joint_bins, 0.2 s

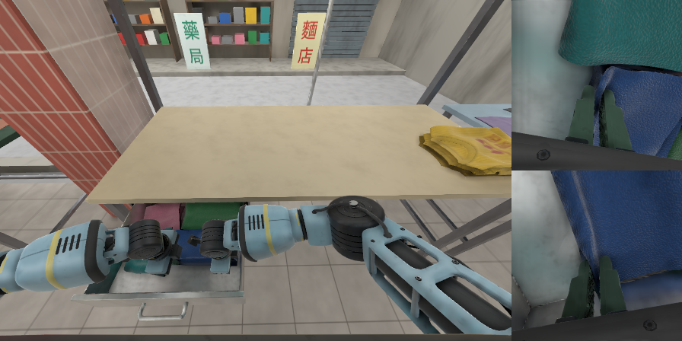R joints 92 -4 -105 81 61 -75 4, 395 95 697, 10 -1 -100, 100 0 10, 8. L joints 77 57 -87 116 51 -71 -25, 392 267 699, 9 0 -100, 100 0 9, 7. Torso joints 409. Base. Head 0 45. Camera 194 0 1318, 71 0 -71, 0 -100 0

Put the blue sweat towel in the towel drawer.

127 127 128 126 130 127 126 13 128 127 128 127 130 128 127 10 128 128 128 128 128 128
